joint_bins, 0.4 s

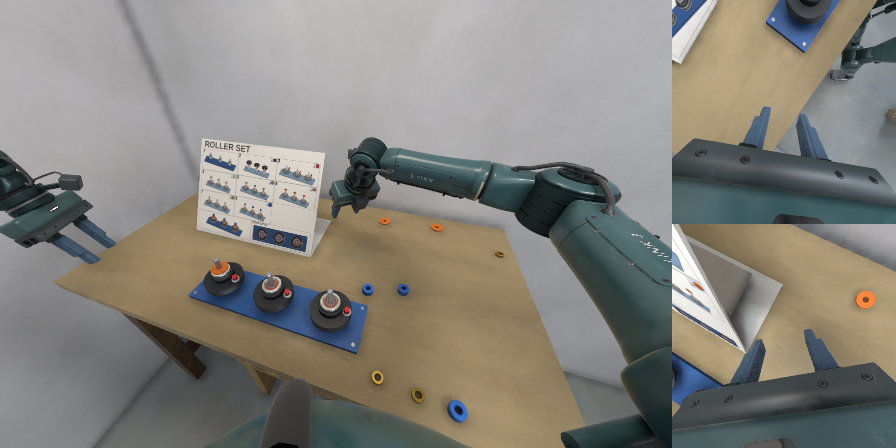R joints 89 30 -89 82 -108 69 41, 620 -121 133, 43 12 -89, 24 -97 -1, 55. L joints 99 54 -105 50 -61 91 -100, 540 439 146, -3 -34 -94, -100 9 0, 38. Torso joints 329. Base. Camera 115 -14 490, 78 -12 -61, -16 -99 0

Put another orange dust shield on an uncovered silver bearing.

124 133 123 83 133 117 116 128 128 128 128 128 128 128 128 87 128 128 128 128
